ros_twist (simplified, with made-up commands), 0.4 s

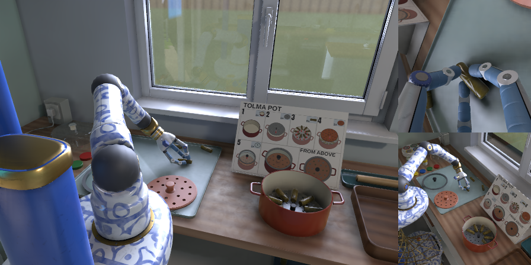R 580 19 26, 3 -76 -65, -4 65 -76, 17, tips 0 -14 146, 15 7 146, -16 8 146. Base. Camera -427 -357 702, 85 27 -45, 30 -95 1

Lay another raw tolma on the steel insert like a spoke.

twist: {linear: {x: -0.004, y: -0.009, z: 0.064}, angular: {x: 0.00, y: 0.00, z: -0.02}}
gripper: {position: 0.014}
thumb: {thumb_x: 0.000, thumb_y: 0.000, thumb_z: 0.000}
index: {index_x: 0.000, index_y: 0.000, index_z: 0.000}
middle: {middle_x: 0.000, middle_y: 0.000, middle_z: 0.000}
cmd_vel: {linear: {x: 0.000, y: 0.000}, angular: {z: 0.000}}
